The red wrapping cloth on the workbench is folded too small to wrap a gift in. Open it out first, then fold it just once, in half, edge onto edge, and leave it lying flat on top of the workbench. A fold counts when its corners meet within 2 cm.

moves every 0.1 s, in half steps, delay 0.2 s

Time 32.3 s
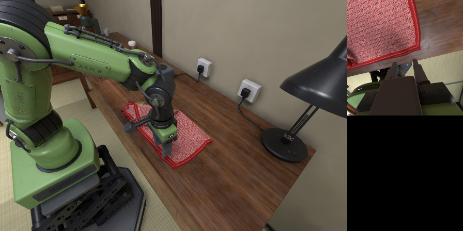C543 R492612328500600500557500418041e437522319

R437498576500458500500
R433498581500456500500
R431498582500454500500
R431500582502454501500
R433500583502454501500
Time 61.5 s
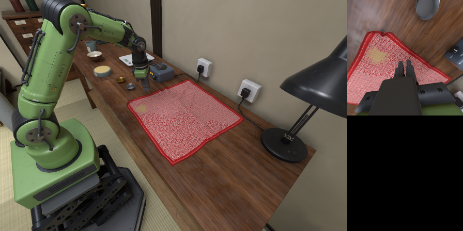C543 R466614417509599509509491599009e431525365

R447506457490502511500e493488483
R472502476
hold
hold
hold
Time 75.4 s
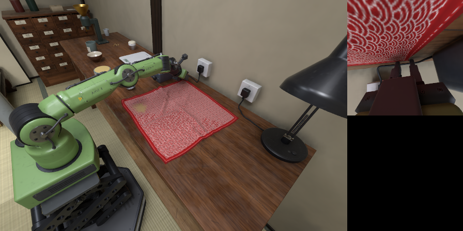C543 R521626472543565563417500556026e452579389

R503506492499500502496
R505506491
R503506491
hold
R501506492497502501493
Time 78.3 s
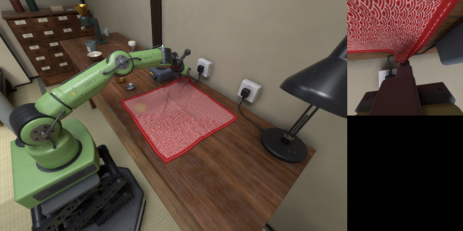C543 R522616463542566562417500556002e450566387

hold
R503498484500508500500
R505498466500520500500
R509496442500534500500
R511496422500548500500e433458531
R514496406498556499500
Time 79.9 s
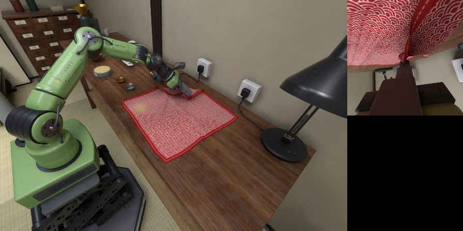C543 R522616414574566491513499599002e422552398

R432502439501562504500
R427500440501562503500
R423500441502560501500
R414500440504556499500
R408498440505554497500
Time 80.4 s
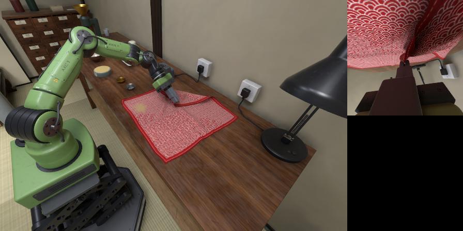C543 R504617398557568454563499577002e416552401

R404498441506554496500
R401498442506554496500
R399498441506552496500
R399498443508552496500
R399498448508552494500
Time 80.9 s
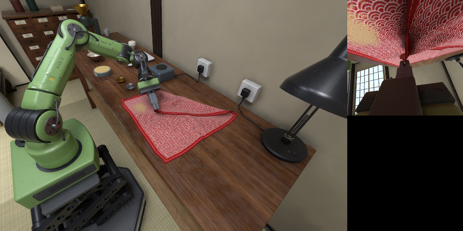C543 R480617383532569435592493539002e410545398

R403496455506552494500
R408494480506554494500
R415490510507556492500
R425486543508556490500
R435486569508556490500
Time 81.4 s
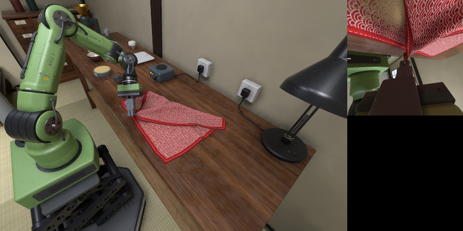C543 R455617372505572431599486493002e408533389

R443498584506554489500
R450510589506550489500
R457524587506544489500
R464532579506540489500
R474528561504530493500
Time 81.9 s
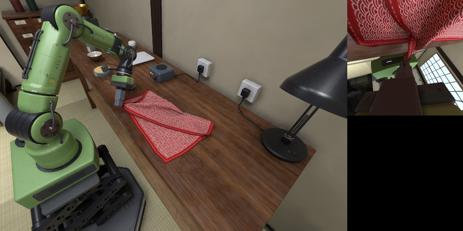C543 R438616389482576438582477448002e416533385

R484518541504520495500
R491508520
hold
R500498500
hold
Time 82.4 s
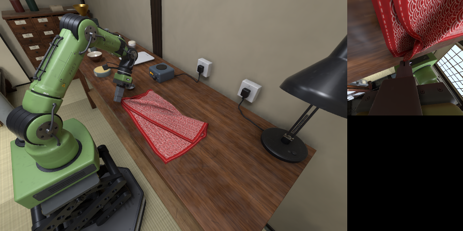C543 R432622403474579444567474431002e424539388

hold
hold
R497502501
R495506503
R492508504
R492508504500502500514
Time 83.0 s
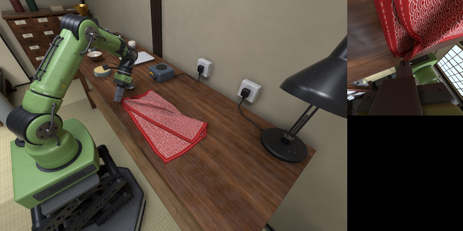C543 R432623404473579445567474430002e424539389

hold
hold
hold
hold
hold
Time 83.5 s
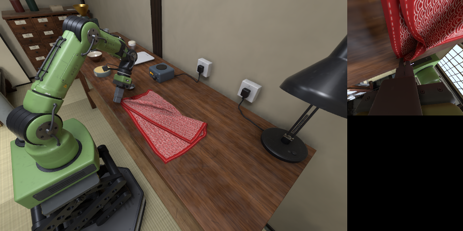C543 R431625405473579445566474430013e425541390

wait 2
R495492503
R491484508503502499512
R492464510504510495500
R502448507506520489500
R521446492507528485500
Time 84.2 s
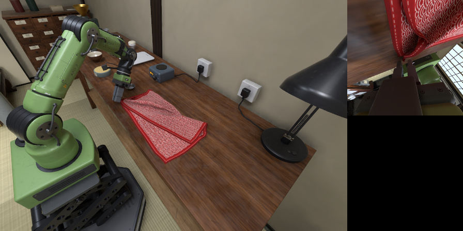C543 R430623406473579445566474430016e424540389

R542456474507532485500
R567476457509532484500
R584494443509534484500
R590504437508534484500
R591506435508534484500
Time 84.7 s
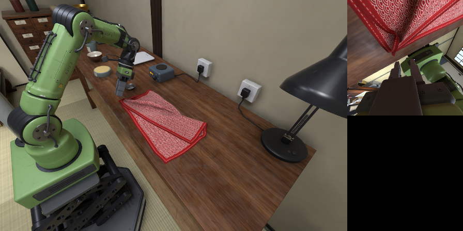C543 R438613402471586458543472414028e428531378

R590504437508532482500
R593504436508532482500
R593504436508534482500
R593504436508534484500
R593504436508532484500
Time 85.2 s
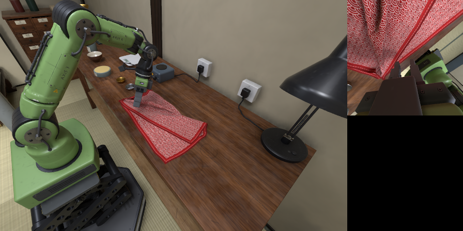C543 R462614386474593473510475404028e437528364

R595506436508532482500
R595504436510534482500
R593504436510534482500
R593504436508532482500
R594504438508532482500
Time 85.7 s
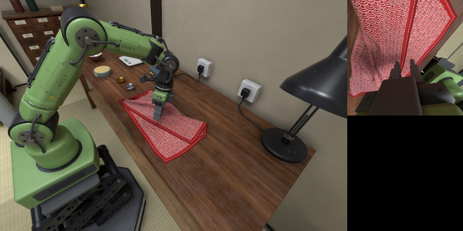C543 R488616369483598487476483404028e446530352

R592504438508532482500
R587502440508532484500
R568500453506526487500
R546500469505516491500
R521500486502508494500
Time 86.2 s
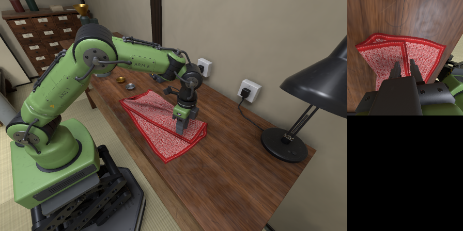C543 R512618353496600498447496415028e456536341

hold
hold
R498496499
R498500499500498500505
R496512499
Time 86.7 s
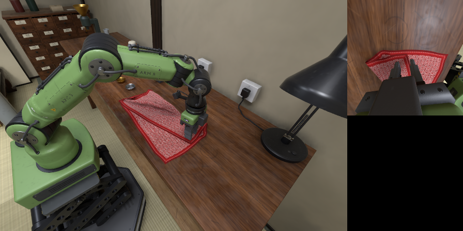C543 R519618348500600500440500420028e458539338

R494528498
R494538498500498500500
R496540499
R496530499
R498514499
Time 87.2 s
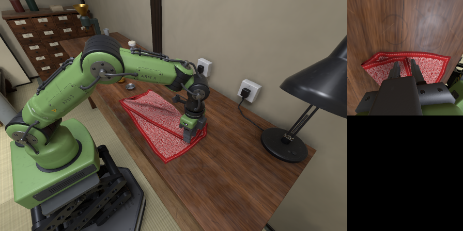C543 R518624348500600500442500419033e460540338

R498502499
hold
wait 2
R499500502500500500495
R501500503500500500490
R501498504
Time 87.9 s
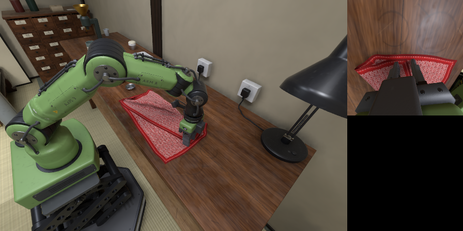C543 R518628348500600500442500419033e461542337

R503498505500498500485
R503500505
R501500503500500500495
R501500504
R503500505500500500496
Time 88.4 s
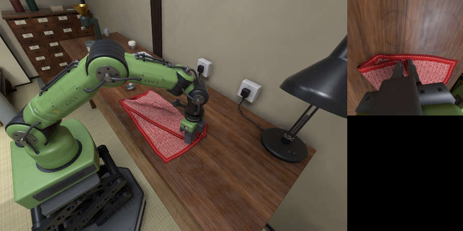C543 R519628350500600500442500418013e461542338

R503500505
R503500505500500500495
R503500505500500500495
hold
R499500502
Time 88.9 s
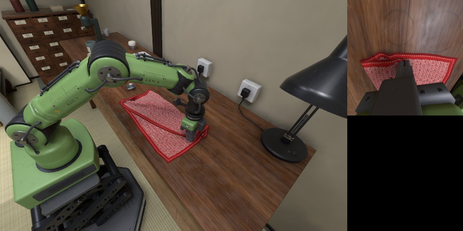C543 R520628351500600499442499418002e462543339

R498498499
R493490496
R488482492
R487474489
R487474489
hold
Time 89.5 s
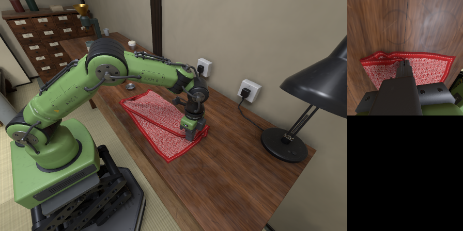C543 R519626350500600499442499418002e461542339

R494494498
R498496499
hold
hold
hold
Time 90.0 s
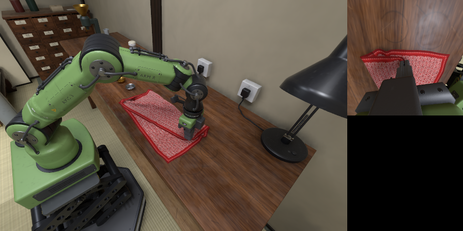C543 R517623349500600500442499418002e459539338

R492498491503504497500
R483498482509508492500
R471496465515512488500
R460496455518516485500e456456424
R455496451520520484500e446458421
R455496451521520482500
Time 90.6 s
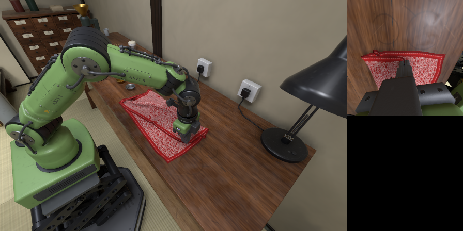C543 R513623344506600507437509423002e455534331

R458500455518518483500
R463502458518518483500
R470506465516516482500
R473508468514514484500
R478506476510510489500
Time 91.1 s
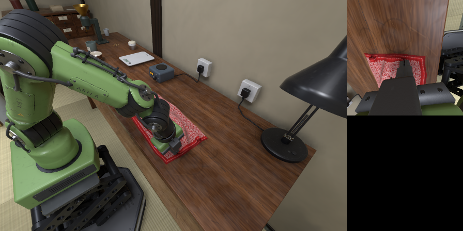C543 R503624332525595521428532438002e441525315

R487504483508506494500
R492500491503504497500
hold
R498498499500500500500
hold
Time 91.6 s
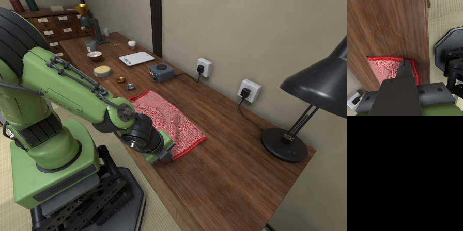C543 R499625328534591525427542446002e436523309

hold
R494500498
R489502496
R485502493
R487502494500500500514
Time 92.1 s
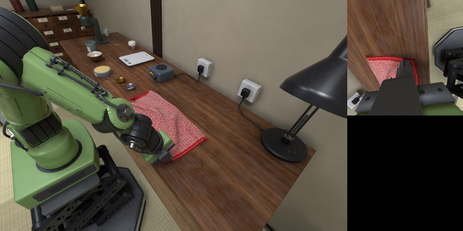C543 R498626327534591525427542446002e436523309

R492498497
R496496499
R498496499
hold
hold
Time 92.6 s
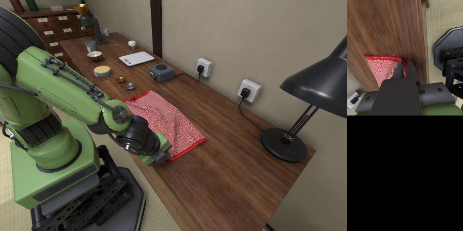C543 R496626327534591525427542446016e434523309

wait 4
R499498502
hold
hold
R498498499
hold
hold
R495492496
R491482495497498501534
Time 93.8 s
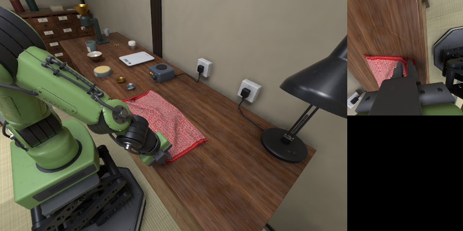C543 R496626327534591525427542446016e434523309

R486458498494498506500
R482438504490496511540
R475436525487494513540
R469446551487494513540
R459462573490494511533
